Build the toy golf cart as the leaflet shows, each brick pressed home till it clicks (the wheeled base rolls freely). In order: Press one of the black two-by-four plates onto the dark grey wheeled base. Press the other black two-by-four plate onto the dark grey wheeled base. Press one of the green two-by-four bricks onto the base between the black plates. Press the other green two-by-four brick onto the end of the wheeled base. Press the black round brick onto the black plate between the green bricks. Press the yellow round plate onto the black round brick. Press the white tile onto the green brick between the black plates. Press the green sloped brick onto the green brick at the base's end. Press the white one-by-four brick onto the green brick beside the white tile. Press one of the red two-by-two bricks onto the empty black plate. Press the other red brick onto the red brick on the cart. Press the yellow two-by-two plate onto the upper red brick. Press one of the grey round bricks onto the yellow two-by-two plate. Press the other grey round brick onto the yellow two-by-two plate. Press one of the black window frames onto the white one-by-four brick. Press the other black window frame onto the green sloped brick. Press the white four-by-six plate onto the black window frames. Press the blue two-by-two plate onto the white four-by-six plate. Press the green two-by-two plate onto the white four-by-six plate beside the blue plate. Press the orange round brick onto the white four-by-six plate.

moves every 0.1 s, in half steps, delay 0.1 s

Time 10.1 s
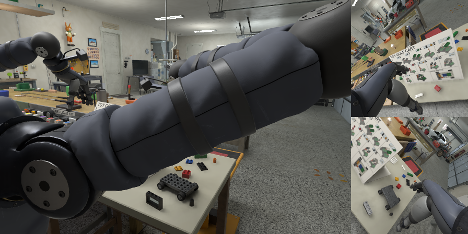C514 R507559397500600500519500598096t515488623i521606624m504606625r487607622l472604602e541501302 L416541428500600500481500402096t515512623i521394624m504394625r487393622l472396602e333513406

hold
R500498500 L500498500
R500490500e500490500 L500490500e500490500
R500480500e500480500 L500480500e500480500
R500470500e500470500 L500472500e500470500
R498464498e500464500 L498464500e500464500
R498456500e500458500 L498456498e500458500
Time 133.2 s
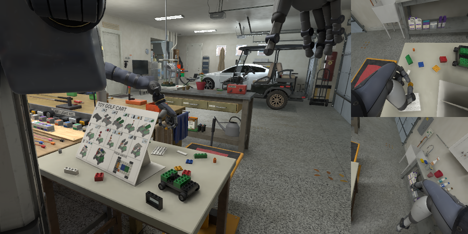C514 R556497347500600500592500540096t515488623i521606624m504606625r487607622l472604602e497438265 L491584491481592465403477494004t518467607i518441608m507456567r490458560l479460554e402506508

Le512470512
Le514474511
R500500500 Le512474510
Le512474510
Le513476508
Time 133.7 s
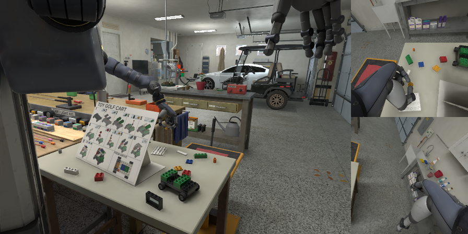C514 R555497347500600500592500540096t515488623i521606624m504606625r487607622l472604602e497438265 L491584491481592465403477494004t518467607i518441608m507456568r490458560l479460554e405498512

Le515478507
Le515476507
Le515476507
Le515476507
Le517480505
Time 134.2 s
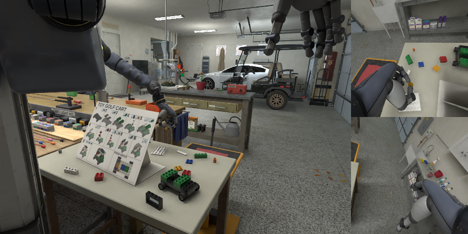C514 R556497347500600500592500540096t515488623i521606624m504606625r487607622l472604602e497438265 L491584491481592465403478493004t518467607i518441608m507456568r490458560l479460554e409491514

Le517478505
Le517474505
Le522478504
Le520476503
Le516478503
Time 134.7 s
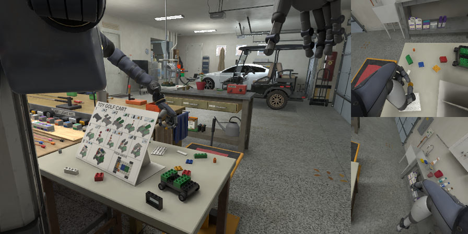C514 R556497347500600500592500540096t515488623i521606624m504606625r487607622l472604602e497438265 L491584491481592465403478493004t518467607i518441608m507456568r490458560l479460554e414485515

hold
hold
hold
L500500500
hold
L510498490501498504500
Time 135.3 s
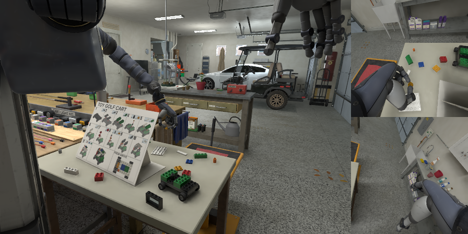C514 R555497347500600500592500540096t515488623i521606624m504606625r487607622l472604602e497438265 L491584491481592465403478494004t518467607i518441608m507456568r490458560l479460554e416482516

L528494468503492515500e541496499
L545492441508486526500e570506494
L557496417512482537500e602510485
L560500401515478541500e635504471
L555502386515478541500
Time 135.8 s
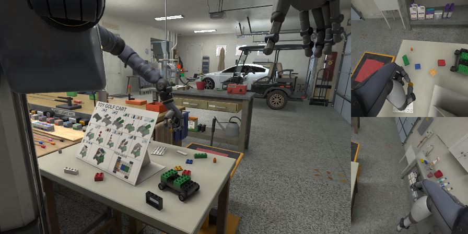C514 R555497347500600500592500540096t515488623i521606624m504606625r487607622l472604602e497438265 L498583479467589467409461484004t518467607i518441609m507456568r490458560l479460554e431483514

L538508375513478539500
L519516369513476529500
L501522368516474515500e597520434
L484528369519470497500t501498499i501504498e581526433
L470536379525466484500t501498498m500500499
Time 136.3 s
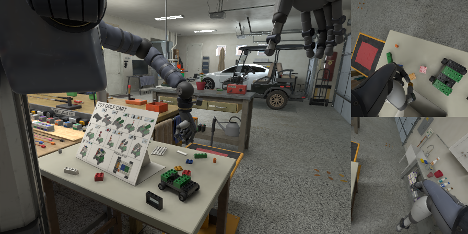C514 R556497347500600500592500540096t515488623i521606624m504606625r487607622l472604602e497438265 L506586446449581470431441459004t518467607i518441609m507456568r490458560l479460554e465487499

L465546396530466469500r500500499l500499499
L467548419532468459500i500503498
L477542445527476462500t499499499r499500500l500500501
L487534469519484471500m500500501r500500501e507564450
L494528489511492482500e492550474
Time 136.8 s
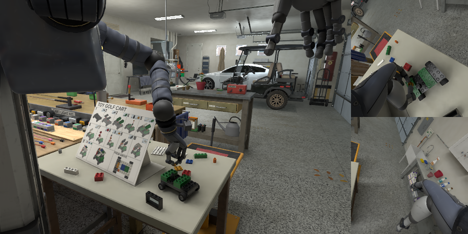C514 R556497347500600500592500540096t515488623i521606624m504606625r487607622l472604602e497438265 L500597421480597483435474429004t519467606i518441608m507456567r490458559l478459554e479504479

L496522497504496490500e485536491
L498514500e486524502
L500508502e487516506
L500502500500500502500
L500500500
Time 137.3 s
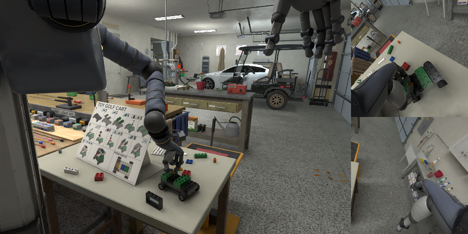C514 R555497347500600500592500540096t515488623i521606624m504606625r487607622l472604602e497438265 L499603419490599487436484425004t518467606i518441608m507456567r490458560l478460555e476513476

hold
hold
hold
L500498502
L500500502
L500502500
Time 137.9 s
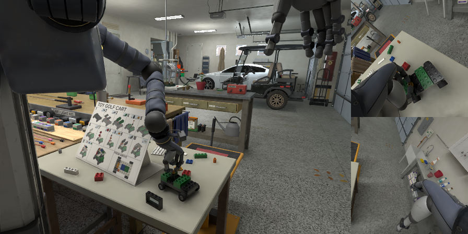C514 R556497347500600500592500540096t515488623i521606624m504606625r487607622l472604602e497438265 L499603419489599487436483425004t518467606i518441608m507456567r490458560l478460555e476513476

L498504500
L498504500
L498504500
L498502498
L498502498507500495500e493518493
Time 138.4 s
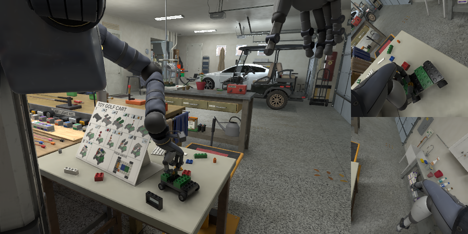C514 R556497347500600500592500540096t515488623i521606624m504606625r487607622l472604602e497438265 L499603419489599487436483425004t518467606i518441608m507456567r490458560l478460555e475514476

L498502498514500488500e486536485
L496502497517500485500e483540481
L496502497517500485500e483538481
Lt500498499l501500499
L500502500503500496500i501504498m500500499r500500499
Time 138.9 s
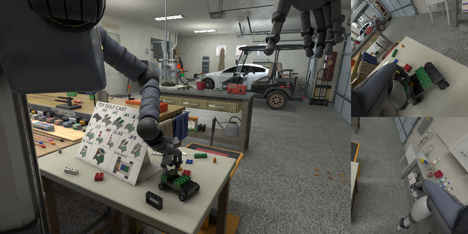C514 R556497347500600500592500540096t515488623i521606624m504606625r487607622l472604602e497438265 L499604419499600498435498424004t518467606i518441608m507456567r490458560l478460555e472521472

Lt500497498i501505498m500500498r500500498l500499498
hold
L500502500m500500498
Lr499499498l500500499
L500506500m500499498e492510501
